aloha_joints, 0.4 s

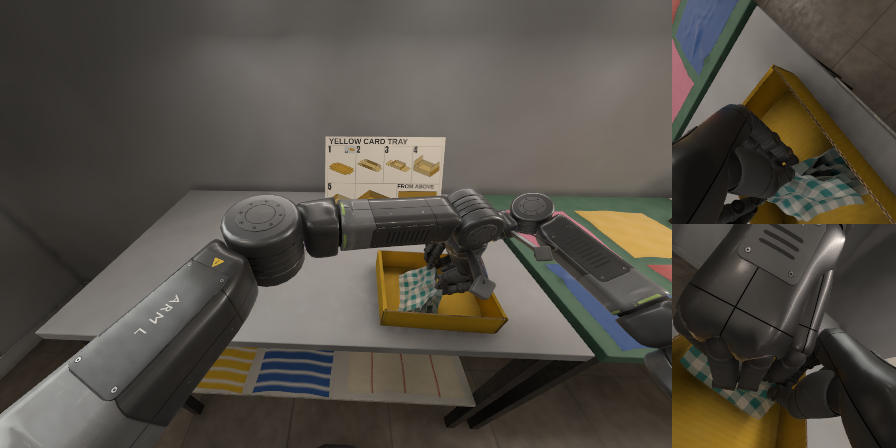R joints 64 51 -51 78 122 -79 -70, 506 -229 929, 1 34 -94, 3 94 34, 0, tips 20 41 125, 22 55 127, 8 51 126, -13 47 121, -27 49 110. L joints 98 -18 -92 64 87 -70 -16, 433 -227 929, 24 33 -91, 3 94 35, 0, tips 11 -41 124, 22 -50 125, 2 -49 126, -13 -47 121, -27 -49 109. Torso joints 254. Base. Head 2 34. Camera 119 -1 1355, 78 3 -62, 4 -100 -1
[1.717, -0.310, -1.608, 1.110, 1.523, -1.216, -0.272, 0.00, 0.011, -0.041, 0.124, 0.022, -0.050, 0.125, 0.002, -0.049, 0.126, -0.013, -0.047, 0.121, -0.027, -0.049, 0.109, 1.122, 0.897, -0.893, 1.366, 2.130, -1.377, -1.225, 0.00, 0.020, 0.041, 0.125, 0.022, 0.055, 0.127, 0.008, 0.051, 0.126, -0.013, 0.047, 0.121, -0.027, 0.049, 0.110, 0.254, 0.000, 0.000, 0.000, 0.036, 0.594]

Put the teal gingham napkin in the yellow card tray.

[1.700, -0.319, -1.609, 1.099, 1.510, -1.190, -0.270, 0.00, 0.020, -0.078, 0.103, 0.019, -0.027, 0.114, 0.005, -0.037, 0.119, -0.013, -0.046, 0.121, -0.027, -0.049, 0.109, 1.123, 0.901, -0.899, 1.357, 2.115, -1.387, -1.235, 0.00, 0.021, 0.079, 0.104, 0.019, 0.030, 0.115, 0.005, 0.040, 0.120, -0.013, 0.047, 0.121, -0.027, 0.049, 0.110, 0.254, 0.000, 0.000, 0.000, 0.034, 0.594]
